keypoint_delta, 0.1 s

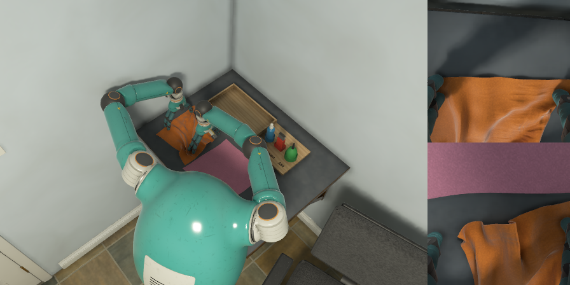R -63 1536 1029, 0 100 0, -78 0 -63, 126, tips 0 -77 145, 12 79 145, -12 86 142. L -192 1534 1159, 0 100 0, 76 0 65, 126, tips 0 74 146, 12 -73 147, -12 -73 146. Base. Camera 1550, -1 83 55, 100 2 0

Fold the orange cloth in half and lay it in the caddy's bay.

R503501499499502497496499501t500502500i500494502m500492503 L499503500501500499501499499t500500499i500499500m500500500 B500500500
